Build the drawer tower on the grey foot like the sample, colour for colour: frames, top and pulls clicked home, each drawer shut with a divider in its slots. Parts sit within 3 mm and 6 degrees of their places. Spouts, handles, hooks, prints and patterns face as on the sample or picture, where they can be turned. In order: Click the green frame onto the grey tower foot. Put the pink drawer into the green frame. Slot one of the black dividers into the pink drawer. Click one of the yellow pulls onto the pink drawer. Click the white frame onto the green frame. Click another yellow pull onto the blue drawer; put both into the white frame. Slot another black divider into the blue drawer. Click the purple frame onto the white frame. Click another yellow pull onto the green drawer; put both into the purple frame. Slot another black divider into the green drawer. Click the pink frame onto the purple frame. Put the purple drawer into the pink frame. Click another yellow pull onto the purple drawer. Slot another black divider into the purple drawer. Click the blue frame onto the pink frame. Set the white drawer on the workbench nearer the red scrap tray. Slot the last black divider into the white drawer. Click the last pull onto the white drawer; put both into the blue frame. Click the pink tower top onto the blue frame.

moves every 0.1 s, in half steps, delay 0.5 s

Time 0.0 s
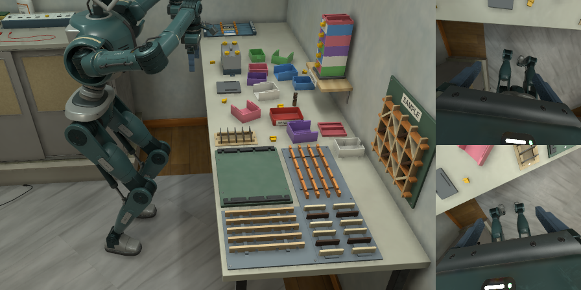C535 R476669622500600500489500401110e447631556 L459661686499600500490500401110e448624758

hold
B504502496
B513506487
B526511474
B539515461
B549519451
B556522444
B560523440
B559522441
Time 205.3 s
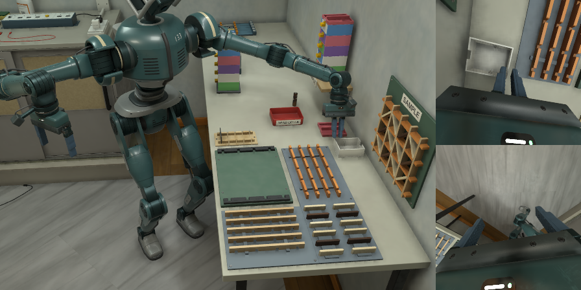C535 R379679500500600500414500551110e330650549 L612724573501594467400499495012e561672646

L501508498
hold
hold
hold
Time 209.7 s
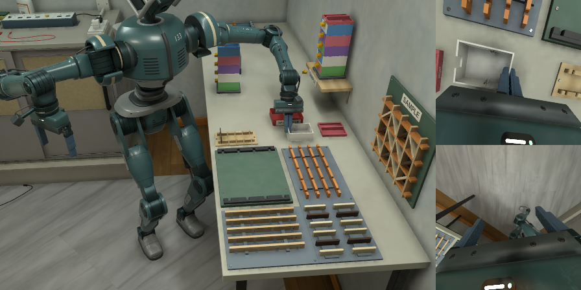C535 R379679500500600501414500551110e330650549 L569732597501594466400499495001e558666688

hold
hold
hold
L500482500
L500464500
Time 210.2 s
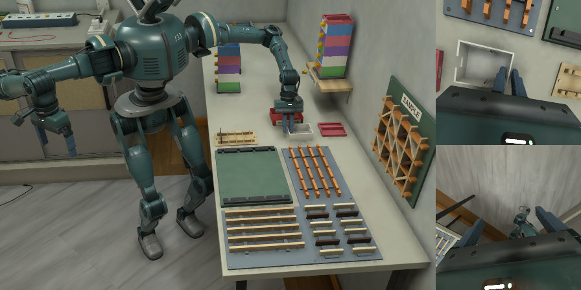C535 R379679500500600500414500551110e330650549 L569732597501594466400499495013e558666688

L500452500
L489456499502500501500
L439468495509500500500
L380480491517500502505
L349488491521500502500e513530441
L346492491523500503500
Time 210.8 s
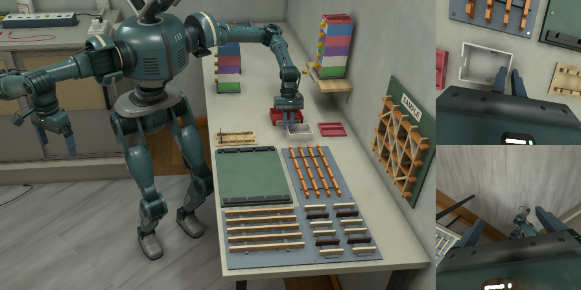C535 R379679500500600500414500551110e330650549 L569726597501594466400500495013e558664688

L346494491523500503500
L346494491523500503500
L351492491521500502500
L361494493521498502500e481536359
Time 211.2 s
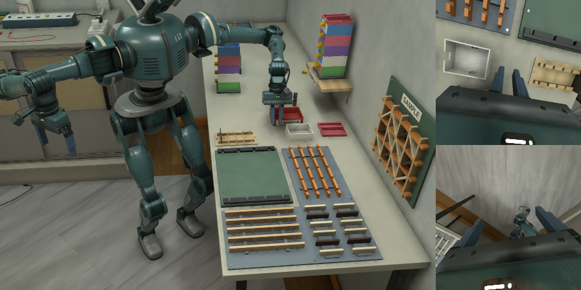C535 R379679500500600500414500551110e330650549 L549721595500597476400499495018e560667682

L396496495517498502500e485508391
L438496497510500503500e491488432
L473502499e499484472
L491506500502500501500e503486490
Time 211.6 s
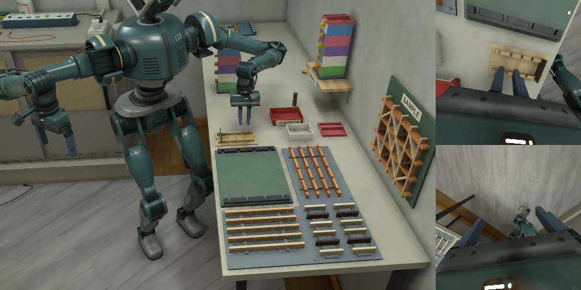C535 R379679500500600500414499551110e330650549 L521719594499599490400499494018e561676665

hold
hold
hold
hold
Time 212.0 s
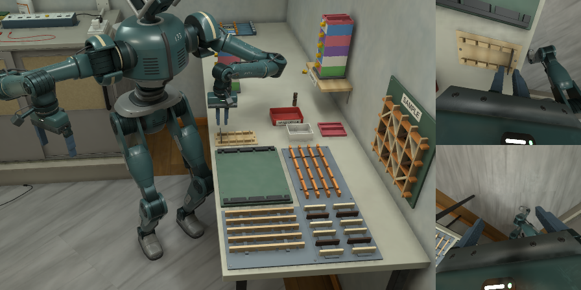C535 R379679500500600500414499551110e330650549 L502719593498600500400498494018e558679642

L501508498
L499516497
L499528497501498498500
L499534497
L499538497501500498500
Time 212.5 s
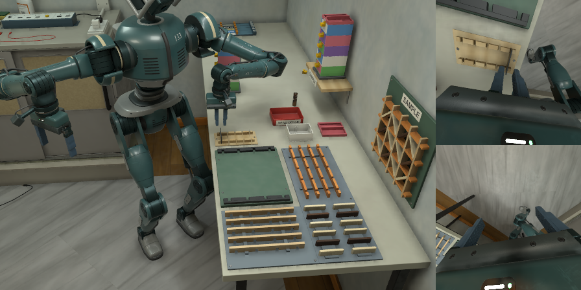C535 R379679500500600500414500551110e330650549 L502719593499600500400499494018e558678641

L498536499
L500530500
L500522500
L500514500
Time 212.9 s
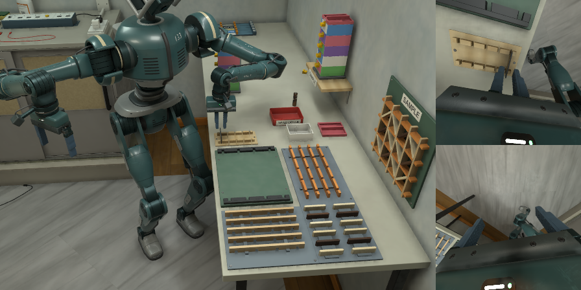C535 R379679500500600501414500551110e330650549 L502724592499600500400499493018e557680641

hold
L500502500
L500500500500500500481
hold
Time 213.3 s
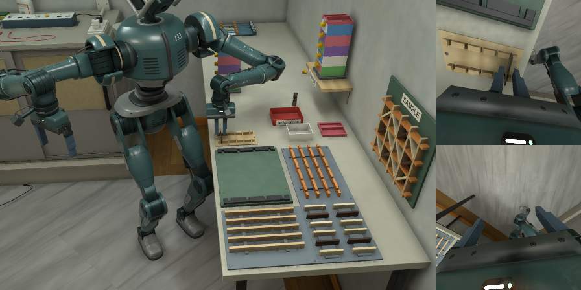C535 R379679500500600501414500551110e330650549 L502730592500600501400500493018e556682642

hold
hold
hold
hold
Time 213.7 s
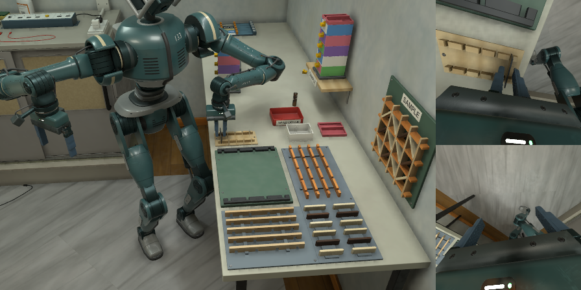C535 R379679500500600500414500551110e330650549 L502732592500600501400500493018e556683643

L500486500
L509470500
L544466503
L585472506503500499500
L612478507504500500500
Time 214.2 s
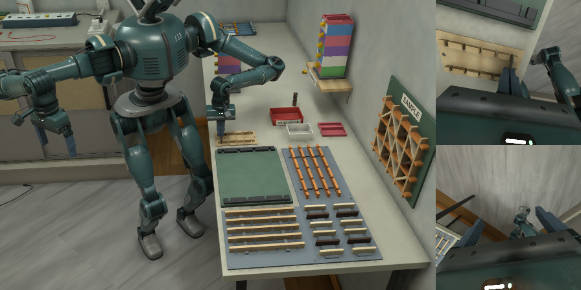C535 R379679500500600501414500551110e330650549 L502732592500600501400500493001e556683643

L621484507
L622488508503502499500
L624490509503502499500
L623490506504500500500
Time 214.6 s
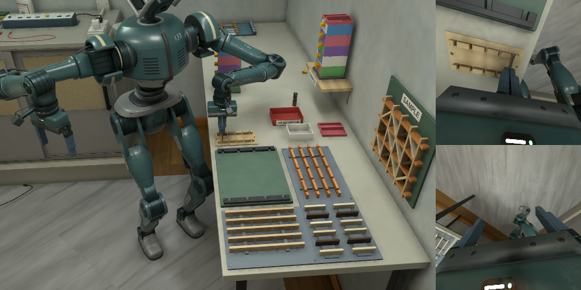C535 R379679499500600501414500551110e330650549 L505727592500600501400500493001e558680644

L622492508504500500500
L622492508504502497500e504476522
L621492510504502497500
L616492507
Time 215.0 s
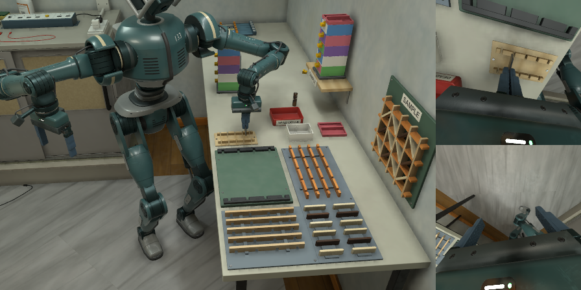C535 R379679500500600500414500551110e330650549 L532723594499600504400499494001e562671662

L609492508503500499500
L583494505
L553498503
L525504500501502498500
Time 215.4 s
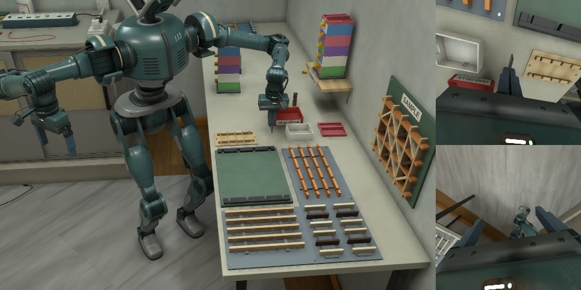C535 R379679500500600501414500551110e330650549 L555721595499600506400499494001e563667666

L507510499
hold
L498504499
hold
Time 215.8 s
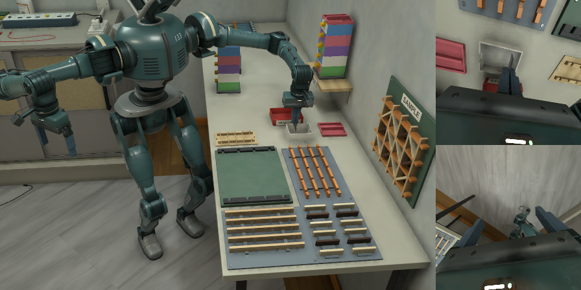C535 R379679500500600500414500551110e330650549 L578720597498600508400499495001e563665666

hold
hold
L499502502
L497504501503500499500
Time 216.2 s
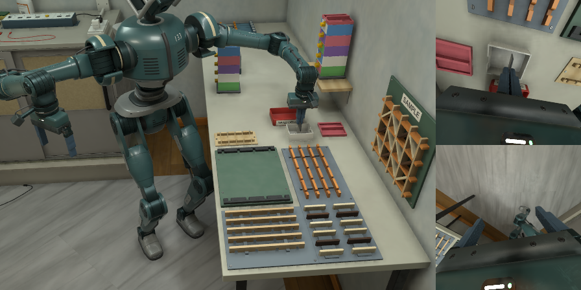C535 R379679500500600500414500551110e330650549 L580721597499600508400500495001e563666665

L497508501504500500500
L498510499
L501510498
L500506496
L500506496496500500500
L501508498489500499500
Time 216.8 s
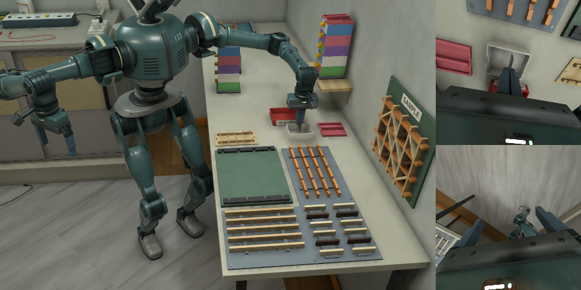C535 R379679500500600500414500551110e330650549 L579722597499600510400500495001e563666664

L501508503487500500500
L499508502489500499500
L499510502494500499500
L500512500
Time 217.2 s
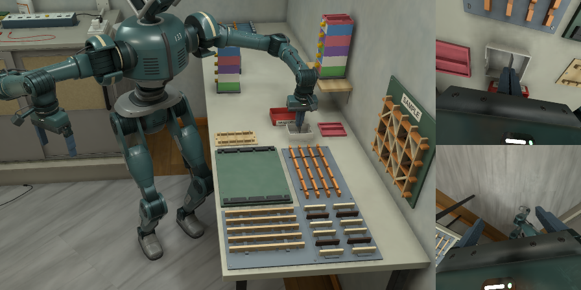C535 R379679499500600501414500551110e330650549 L579724596499600509400500496001e563667664

L500512500
L500508500
hold
hold
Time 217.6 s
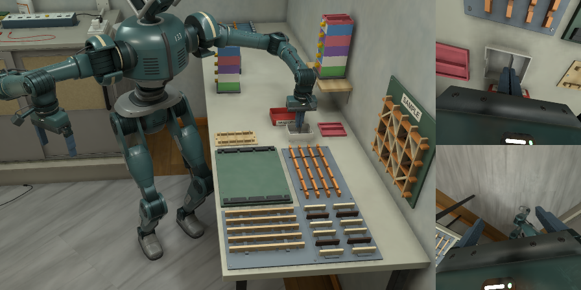C535 R379679500500600501414500551110e330650549 L579725597500600502400500496001e563667668

L500506500
L500514500
L500520500
L500520500
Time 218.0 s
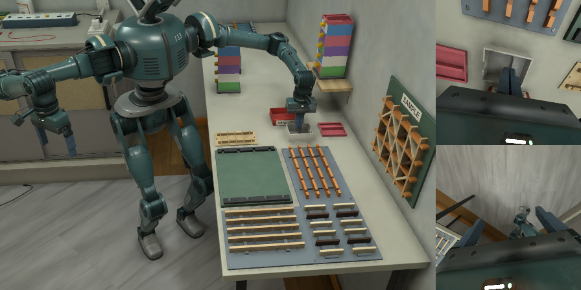C535 R379679500500600501414500551110e330650549 L579727597500600502400500496001e563667668

L500516500
L500512500
hold
hold
hold
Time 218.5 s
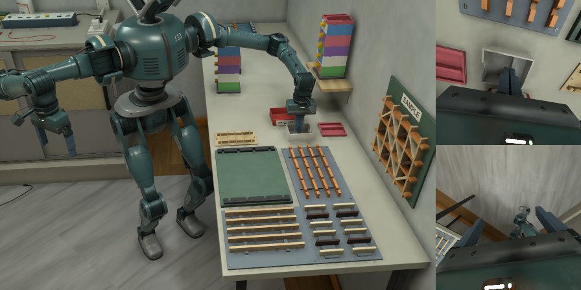C535 R379679500500600501414500551110e330650549 L579730597500600502400500496001e562669668

L500500500499500502512
hold
hold
hold
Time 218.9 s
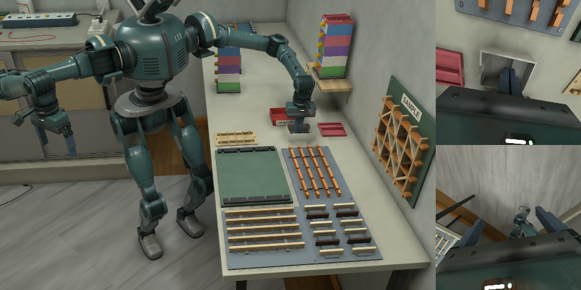C535 R379679500500600500414500551110e330650549 L579732597500600502400500496001e562669668

hold
hold
hold
hold
hold
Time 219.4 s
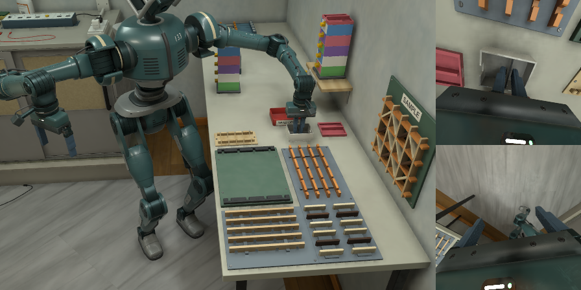C535 R379679500500600501414500551110e330650549 L579732597499600501400499496013e562669668

hold
hold
hold
L500482500
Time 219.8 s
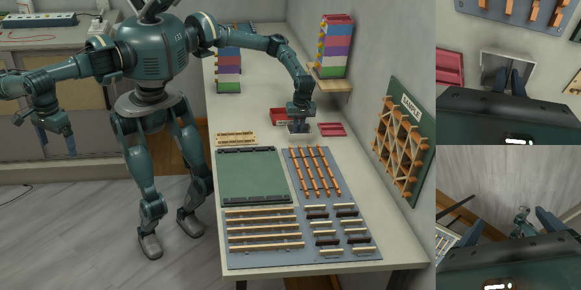C535 R379679500500600501414500551110e330650549 L579732597499600501400499496013e562669668

L498460504
L490430519501500498500
L479410539503502499500
L464414569504504500500
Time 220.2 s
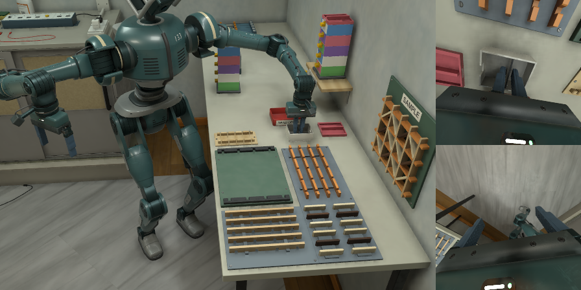C535 R379679500500600500414500551110e330650549 L579732597499600501400499496013e562669668

L454434596506508501524
L449456613506510501500
L451470623506510501500
L455484628508510502500
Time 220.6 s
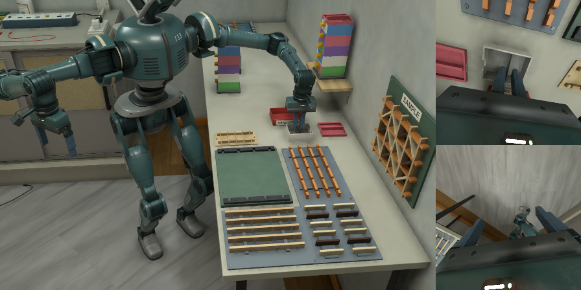C535 R379679499500600501414499551110e330650549 L579724598500600501400500496013e563667670

L462492632509510500500
L472500635509510500500e419442607
L480504636509510500500e409446596
L493508634508510502500
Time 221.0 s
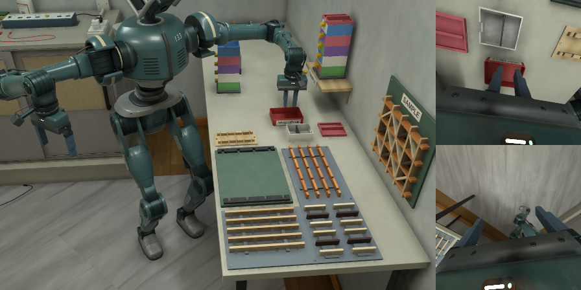C535 R379679500500600501414499551110e330650549 L569709619500600505400500501033e557655693

L502512634509512500500
L514514632510512498500
L526516631510512498500
L540518630510510498500e437478526
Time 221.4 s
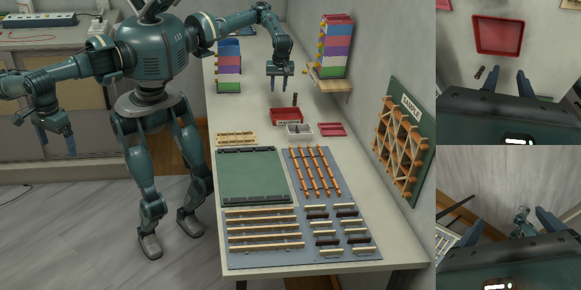C535 R379679499500600501414500551110e330650549 L562707643501599510400501508037e546645710

L549518625508510497500e452488518
L559518619508512497500e472496510
L568516615508512497500e491500504
L576518608508512497500e510508498
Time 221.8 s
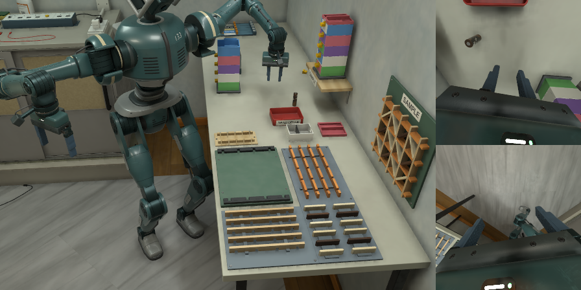C535 R379679500500600501414500551110e330650549 L563709674503599516401500517037e522633727

L585516606508510497500e523514494
L591516598508510497500e538522488
L596516593506510497500e547528484
L598514583506510497500e558530476
